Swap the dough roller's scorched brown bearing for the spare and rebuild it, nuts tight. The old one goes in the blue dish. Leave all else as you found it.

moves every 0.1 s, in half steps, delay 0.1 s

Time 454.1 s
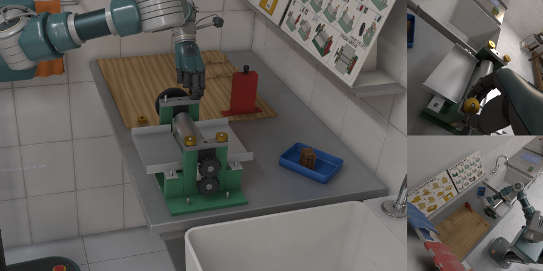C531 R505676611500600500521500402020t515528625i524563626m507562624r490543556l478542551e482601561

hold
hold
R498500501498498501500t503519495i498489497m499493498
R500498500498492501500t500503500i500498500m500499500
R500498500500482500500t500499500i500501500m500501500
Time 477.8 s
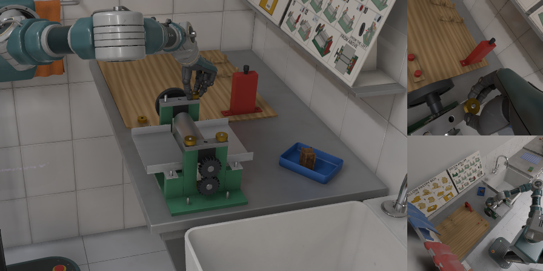C531 R506676611499600500566501575020t515527624i524563625m506563625r490542556l478541551e465602518

R498498501497596500500e539534538
R498498501497610500500
R498498501499616498500
R500498500499620498500e546478608
R500498500497620500500e538472615
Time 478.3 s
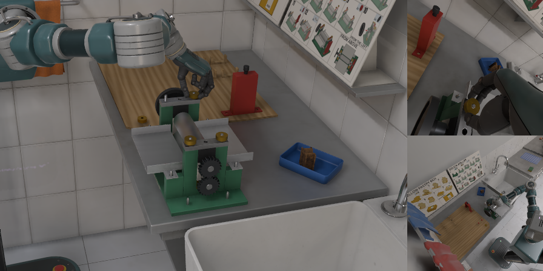C531 R506676611500600500600500500020t515527624i524563625m506562625r490542556l478541551e475608530

R500498500497620500500e530478611
R500498500497620500500
R497498500498620501500t505527490r500501499l500501500e515490587
R497500500498620501500e504474583
R497498500498588501500e498474560
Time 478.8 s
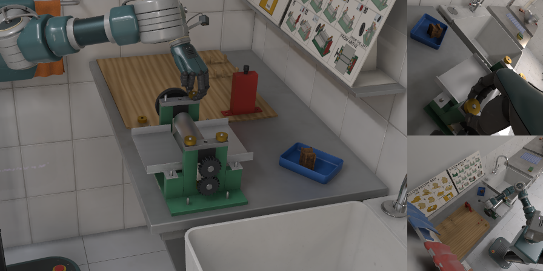C531 R506677611500600500549500413020t513527624i524563625m506563625r490542556l478541551e482604555

R497498500498542501500
hold
hold
Rt504518495i498491497m500492497
R498498501t501504499i500498499m500498499
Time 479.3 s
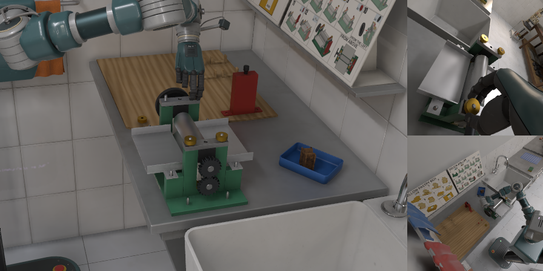C531 R506677611500600500513500401020t514527624i524563625m506563625r490543556l478542551e482601563

Rt500499500i500501500m500501500
Rt500499500i500501500m500501500
Rt500499500i500502500m500502500
Rt500499500i500503500m500502500
Rt500494500i500507500m500508500r500499502l500499501
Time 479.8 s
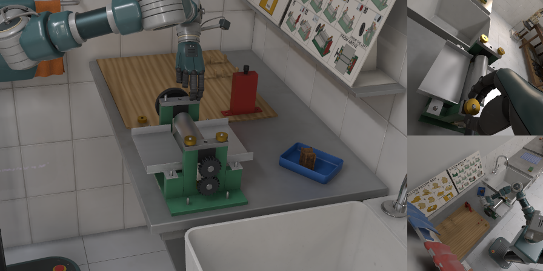C531 R506676611500600500512500401026t514524624i524565625m506565625r490543556l478542551e482601563

Rt501494500i500507500m500508500r500497503l501498505
Rt501497500r500498506l500499503
Rr500499504l501498504
Rl501498503
Rr500500502
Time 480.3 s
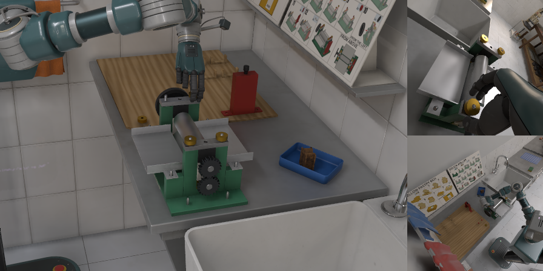C531 R506676611500600500512500401038t515520624i524572625m506573625r490540561l478539556e482601563

R497492500r500500502l500500502
R497472500r500500502
R491456505500492500500r500500502l500500501e484460502
R476454518500466500500r500500502l500500502e478446504
R461462531500436500500r500500502e479452499
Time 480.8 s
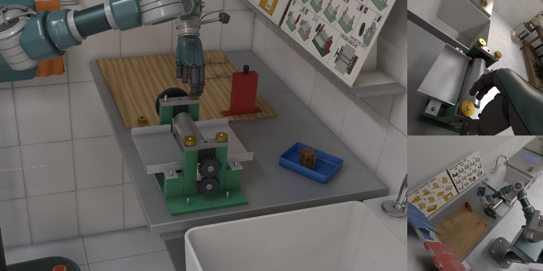C531 R505671611500600500517500401038t515520624i524573625m506573625r490540564l478539558e481597562

R449480539500414500500e485470491
R445494543500404500500e489480486
R443506544500398500500e495496481
R443510547502398499500e500508474
R442514545502398499500e502512470
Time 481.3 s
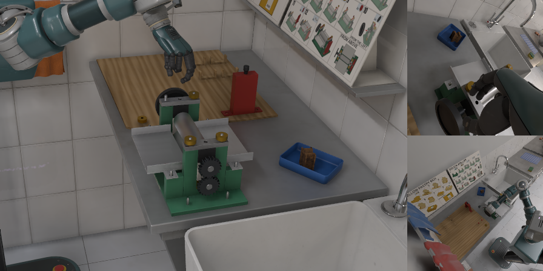C531 R493668622500600499583499444038t515520624i524573625m506573625r490540566l478539560e477589560

R442522545500400500500e504514472
R443548544500402500500e510528477
R444578546501402502500e519546482
R444602546501400502500e525564490
R445610543501404502500e528572496
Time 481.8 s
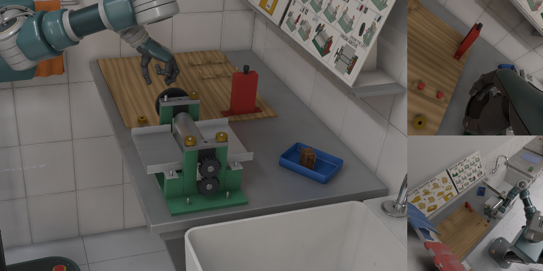C531 R479680633501600499596499529038t515520624i524573625m506573625r490540566l478539560e479595556

R448606538501412502500e524570499
R457590533503424500500
R468566525503444500500e513556497
R479542516501466502500e509540493
R491522507501484502500e504520495
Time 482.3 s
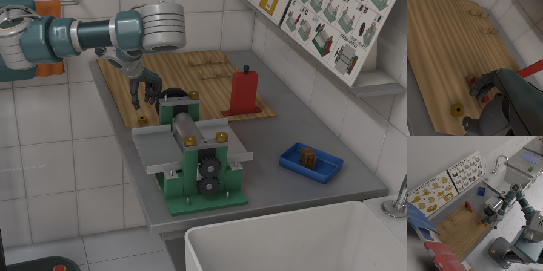C531 R469702642502600500557499582038t515520624i524573625m506573625r490540566l478539560e484610557

hold
hold
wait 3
R498500501
R500500503
hold
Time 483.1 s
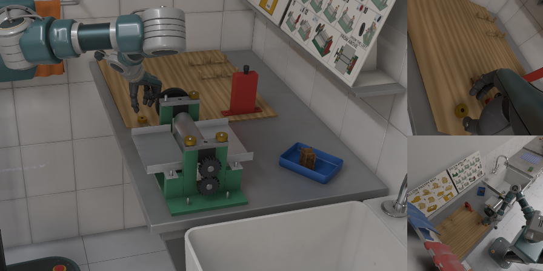C531 R468704642501600500554499584038t515520624i524573625m506573625r490540566l478539560e485613556

R498500501
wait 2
R497508500
R498522501
R498534501
R498540501e505554494
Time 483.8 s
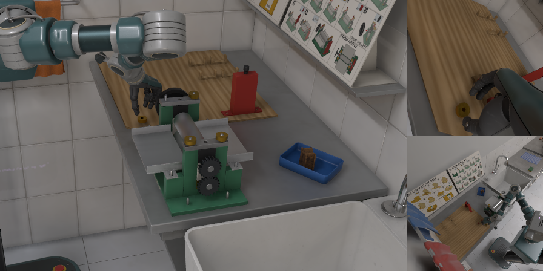C531 R469707642501600500554499584038t515520624i524573625m506573625r490540566l478539560e485615557

R497538502e504558489
R498534501e502544496
R498522501
hold
R497502500
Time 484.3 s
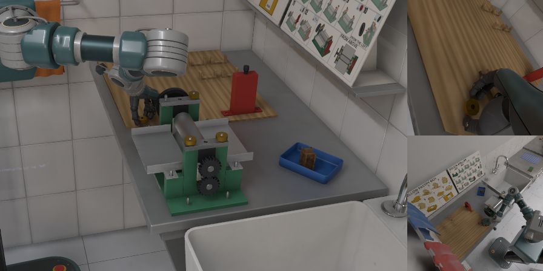C531 R469715642501600500554499584038t515520624i524573625m506573625r490540566l478539560e486625556

R497500500
R497500500499500498500
Rt500504500i500497500m501496500
hold
Rt500504500i500497500m500496500
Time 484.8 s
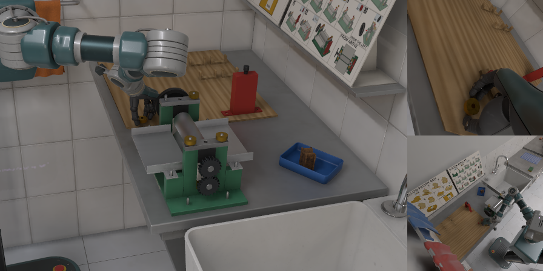C531 R469715642502600500554499584035t515522624i524571625m506572625r490540566l478539560e486626556

Rt500504500i500497500m500496500
Ri500497500m500496500
Rt500503500i500497500m500496500
Rt500504500i500497500m500496500
Rt500499500i500497500m500498500
Ri500497500m500501500
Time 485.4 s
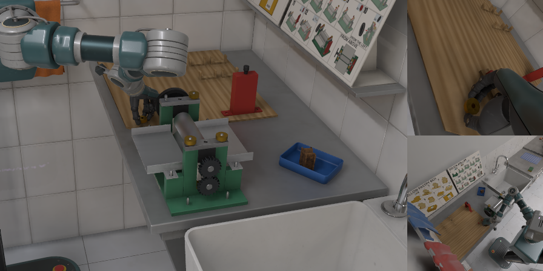C531 R469715642502600500554499584025t515526624i524566625m506565625r490540566l478539560e486626556

Rt500503499i500501500m500499499
Rt501511498i499499500m500495499r500500499l501501498
Rt501515497i499497499m500493498r500500497
R497492502t501512498i499495499l501501497
R497480502i499494498m499493497r500500497
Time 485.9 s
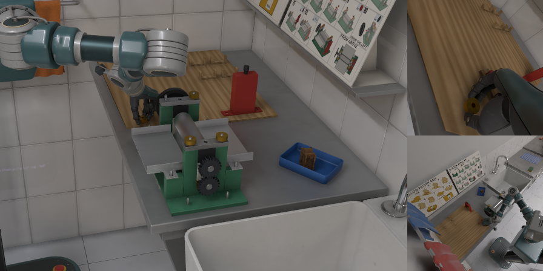C531 R469715642502600500554499584022t515528624i524566625m507565625r490540564l479540558e486626556

R498470501t501511497r500500497l500500498
R497468500t501512497r500500497l500500498
R497476500r500500497l500500498
Rt501513497m500493498r500500497l500501498
Rl500501498
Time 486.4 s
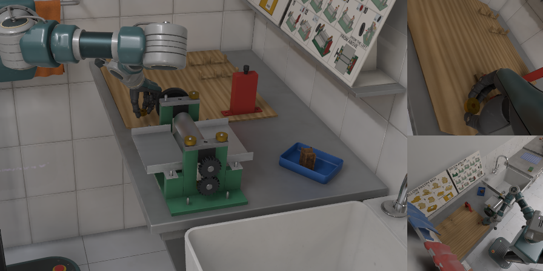C531 R469709642502600500554499584022t515528624i523565625m506565625r490540560l479540555e486621555

Ri499494499r500501498l500501498
Rt500514496m500492497l500501498
R500486500r500501498l500501498
R505466496500498500500r499501499
R514436492t501515496i499493498e487438470
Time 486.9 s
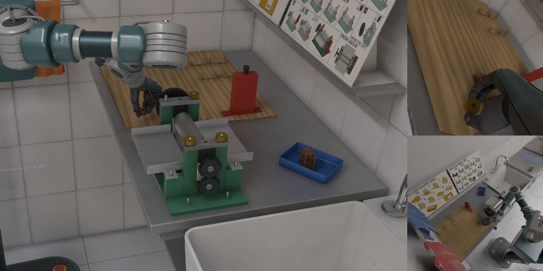C531 R469707642502600500554499584022t515528624i523565625m506565625r490541557l478542552e485620555

R519410485500496503500r499502499e473412462
R523394484500494503500m500491497e463398455
R521390484500492500500e460420442
R521390484500490500500t501516495e457438438
R521392481500486500500
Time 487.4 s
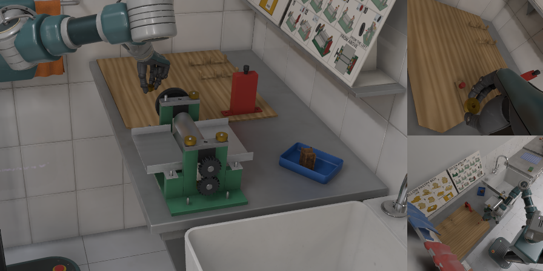C531 R474683638501600500550500587022t515528624i524565625m506564625r490543556l478542551e479601544

R521410484500482500500e461462447
R518438484498478501500e476496450
R518466481498472501500e487522454
R520486477500466500500
R517496477500462500500
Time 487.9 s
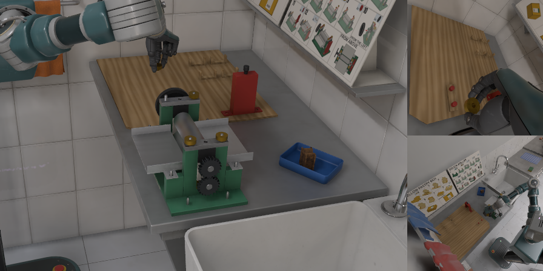C531 R480666632500600500532500595021t515528624i524565625m506565626r490543556l478542551e470595531

R514498479500460500500
R511500481500460500500
R511500484502460499500t500515496m500491496
R508500484502460499500
R506500482500460500500
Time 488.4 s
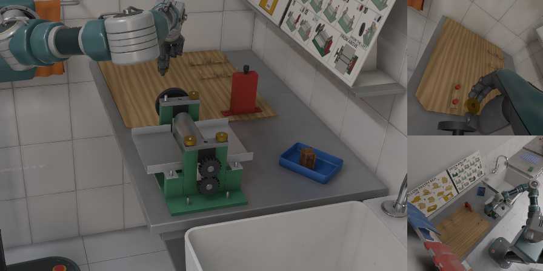C531 R484666627500600500498500600021t515528624i524565625m506564625r490543556l478542551e470604524

R505500484500460500500e506522498
R505500486500460500500
R503498488499460498500
R503500488499460498500
R503500488500460500500
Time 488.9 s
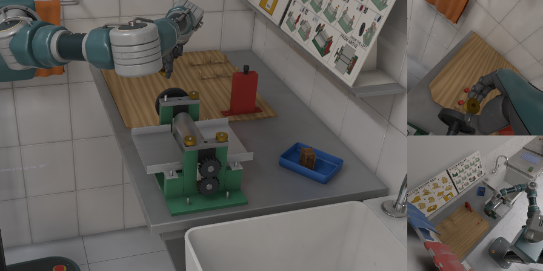C531 R486666623500600500463500593021t514528624i524565625m506564625r490543556l478542551e472610524

R501500489500460500500
R501498489500460500500e512506519
R501498489500460500500e512500521
R501498489500462500500e513504523
R500500487499462498500e512510519
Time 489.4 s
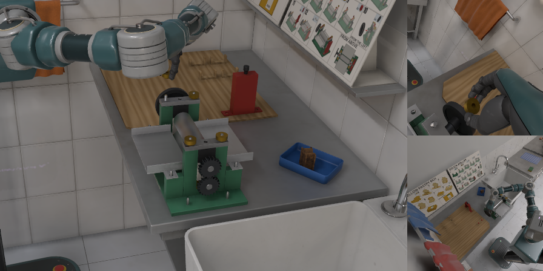C531 R487666619500600501433499574022t514528624i524565625m506564625r490543556l478542551e475613528

R499500488500460500500e513506523
R500500490500460500500
R498498491500460500500
R498498491499462498500
R498500491499462498500
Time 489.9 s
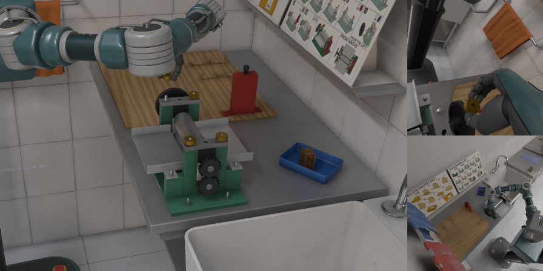C531 R487666616500600501411499546022t514528624i524565625m506564625r490543556l478542551e478614534

R498500491498460501500
R498498491498460501500e510498525
R497498490500460500500e507494522
R497498490499462498500e507496522
R497500490499462498500e506490524
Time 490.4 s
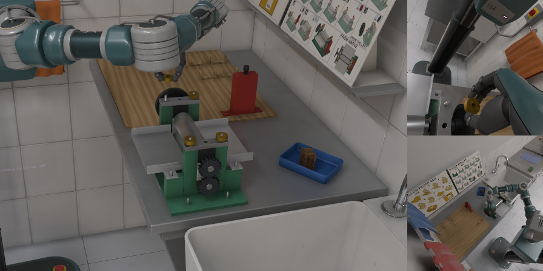C531 R488666613500600501401499513022t514528624i524565625m506564625r490543556l478542551e481614540

R498500491500460500500e506490524
R497498492500460500500e507494525
R497498492500460500500e506498521
R497498492500462500500
R495500491499462498500
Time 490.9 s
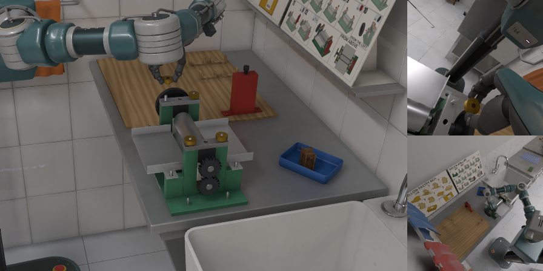C531 R487666611500600501403500478022t514528624i524565625m506564625r490543556l478542551e482612545

R495500491499460498500
R497500492500460500500e502486519
R497498492500460500500e498466520
R495498491500462500500e495464516
R494498492500462500500e494464518
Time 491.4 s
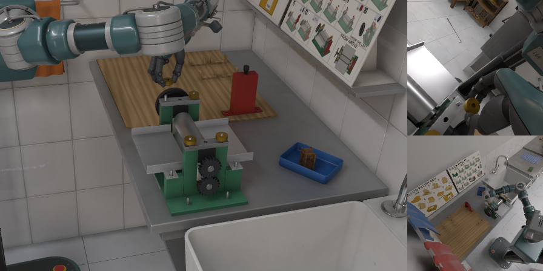C531 R487666608500600501416500445022t514528624i524565625m506564625r490543556l478542551e483609549

R495498491500460500500e495474514
R497498492499460498500e499486511
R497500492499460498500e499492508
R495500494500462500500e495478509
R495504494500468500500e493476508
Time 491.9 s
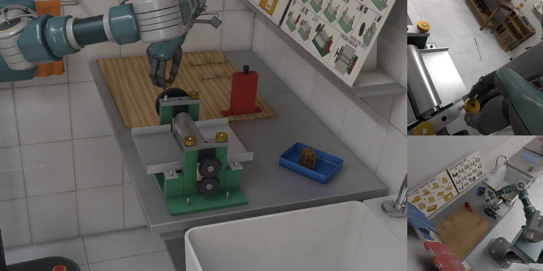C531 R487666606500600500440500420022t514528624i524565625m506564625r490543556l478542551e482604552

R496514495500478500500
R496516498500488500500
hold
R497500500499498498500
hold
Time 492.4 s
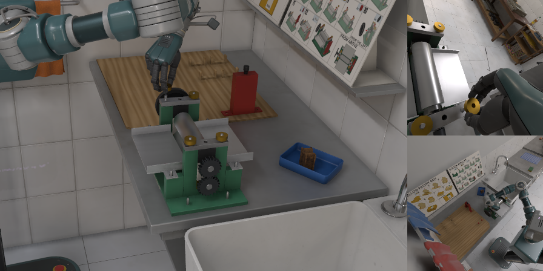C531 R487669605499600500452500412022t514528624i524565625m506564625r490543556l478542551e481601553

hold
R497506502
R498518501
R498522501
R498518501
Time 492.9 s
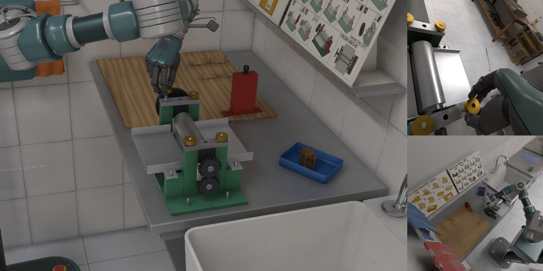C531 R487671605500600500453500412022t514528624i524565625m506564625r490543556l478542551e481602554

R497512500
hold
hold
R498498501
Ri499493498m500490496
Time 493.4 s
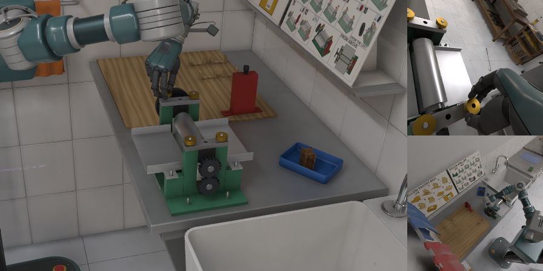C531 R487673605500600500453500412022t514528624i524565625m506564625r490543556l478542551e482604554

R497504502t503525491i498488496m500486494
R497512502t504526491
R498514501t504527491i498487496m499485494
R497510500
R497504500500520500500m499484493e500502497
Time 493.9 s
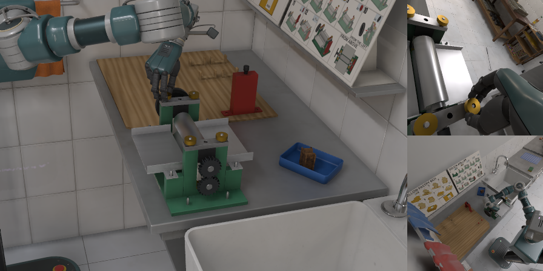C531 R487676605500600500453500412020t514529624i523564625m506564625r490543556l478542551e482605554

R497502500500546500500t504527490
R498502501500576500500e497506477
R497500500500600500500
R497500500500614500500e489512443
R499500498498618501500
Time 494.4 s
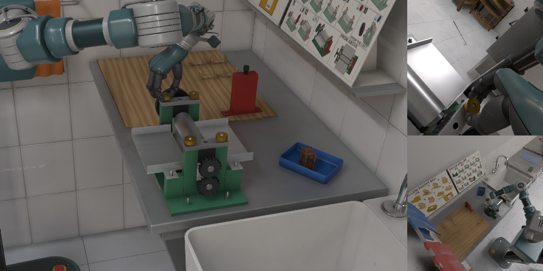C531 R487676605500600500412500452020t513529624i524564625m505564625r490543556l478542551e482606549

R497500500498618501500
R497500500500620500500
R497500500499620498500
R497500500499618498500
R497500500500618500500
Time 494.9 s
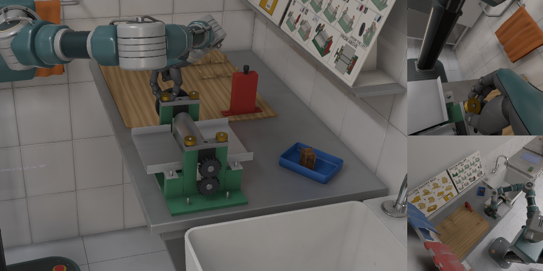C531 R487676605500600499414500552020t513529624i524564625m505564625r490543556l478542551e475610528

R497500500502618499500
R497500500502610499500
R497500500502598499500
R497500500500590500500
R496500501500584500500e467510467
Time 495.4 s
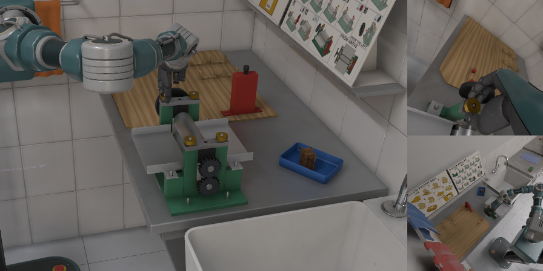C531 R487676604500600500492500600020t514529624i524564625m505564625r490543556l478542551e460613509

R496500501500578500500t505526491i498486495e476524473
R496500501500576500500e488528484
R496500501497578500500e501530494
R496500501497582500500
R496500501499586498500
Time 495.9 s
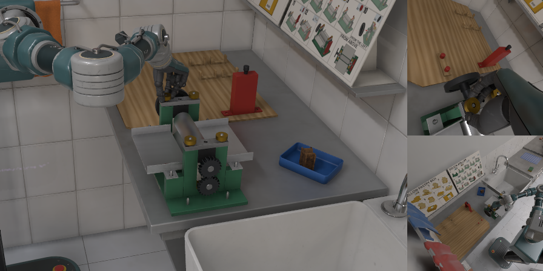C531 R487676604499600500558501581020t515529624i524564625m505564625r490543556l478542551e456617504

R496498501499594498500
R497498502499600498500
R497500502497608500500
R497498502497614500500
R498498504497616500500e569474624
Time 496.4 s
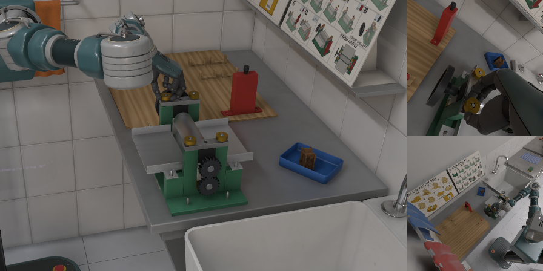C531 R487676605499600501600501508020t515529624i524564625m505563625r490543556l478542551e468614517

R498500504496618498500t502527490m501486494e554460625
R497500502496618498500e530430624
R497498502496616498500e512424607
R498498501497582500500e501448570
R498498501498538501500
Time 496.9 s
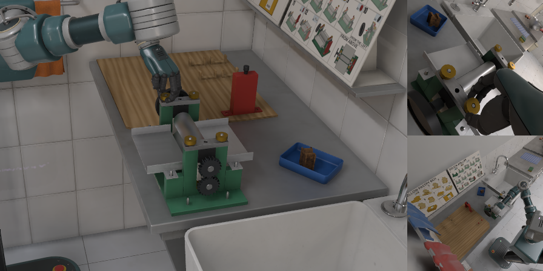C531 R487676605500600500560500420020t513529624i524564625m507564625r490543556l478542551e480601547

hold
Rt507525491i497487496m498486494
Rt505517495i498492498m499490496
R498498501499498498500t502507498i499497499m500496498
R499500498499494498500t498500500i501500500m501500500
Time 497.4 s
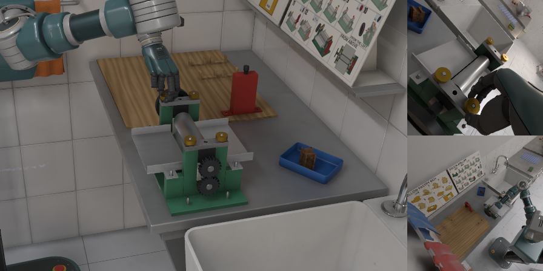C531 R487676605500600500554500416021t514528624i524564625m506564625r490543556l478542551e480599551

R497500500500484500500t498500500i500501500m501501500
R497500500500472500500t499499500i500502500m501502500
R498500501502442499500i500503500m501503500
R498498501502412499500t500496500i500505500m500505500e478500433
R497498500501394502500t501496499m499505500r500499502l500500503
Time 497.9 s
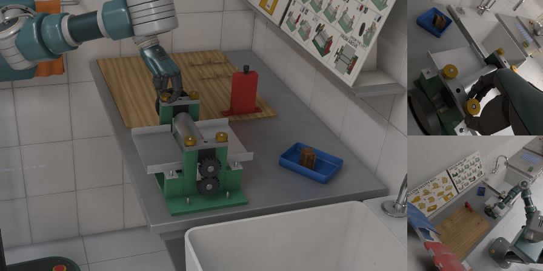C531 R487676605500600500577500436027t513524625i525567625m508567625r490543556l478542551e479599547

R496500498501388502500t501497499i499502500r500498506l501498505e456516388
R496500501503386500500t502500500i499501500r500499504l500499503
R495498504502386499500r500499506l501498505
R495498504503394498500r500499505e433548388
R497498502503400498500
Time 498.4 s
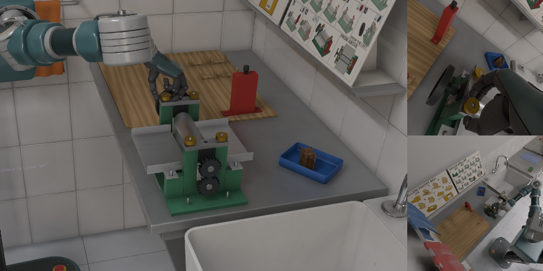C531 R487676604500600499596501528034t515522624i524571625m506571625r490541562l478540557e467604520

R497498502503408500500t500501500l500500502
R500500503503416500500r500500501
R500500503503422500500
R500500503503426500500
R497498502503426500500e497534490
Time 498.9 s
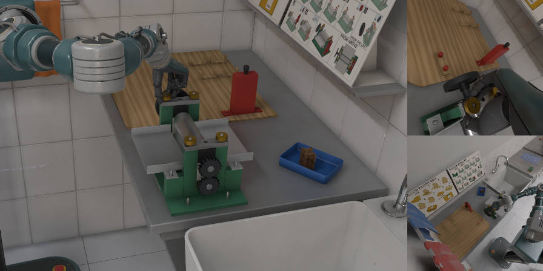C531 R487676604500600499550501587033t515523624i524571625m506571625r490540566l478539560e456612505

R497498502502424499500e509546498
R497498500502416499500e520548510
R498498501502408499500e535538529
R497500502501400502500
R495500504500392500500
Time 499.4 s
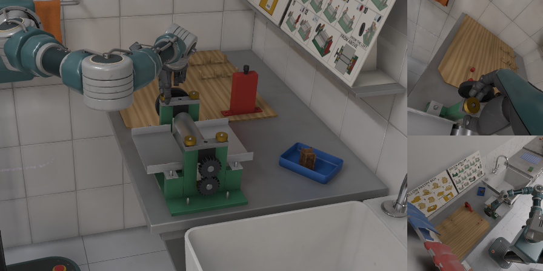C531 R487676604500600500479500598033t515523624i524571625m506571625r490540566l478539560e460620507

R497498502502388499500
R496498501500388500500e560500580
R496500501500388500500
R496500501500386500500e550492588
R497500500499386498500e544484592
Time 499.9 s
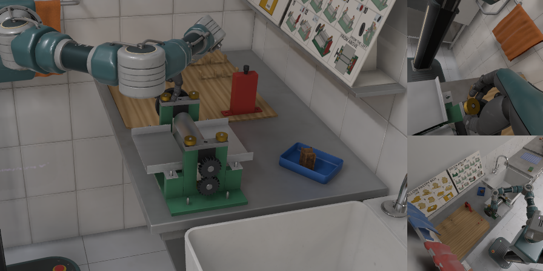C531 R487676605500600501407499537033t515523624i524571625m506571625r490540566l478539560e475622525

R497500500499388498500
R497500500498388497500e527486578
R497500500498388497500e518452575
R499498498498388497500e508426572
R499498498499388498500e501434560
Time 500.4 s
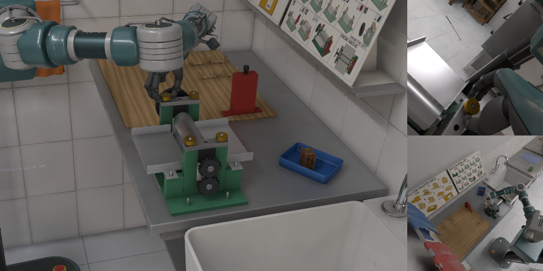C531 R486676605500600501418500442033t515523624i524571625m506571625r490540566l478539560e483617545

R499498498497404500500
R499498498499444498500
hold
R498500501
hold
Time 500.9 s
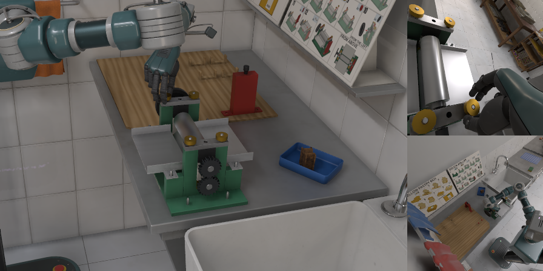C531 R487676604500600500461500408033t515523624i524571625m506571625r490540566l478539560e483608553

hold
hold
R496498501
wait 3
Rt500505500i500497500m500495500
Ri500496500
Rt500502500m500495500
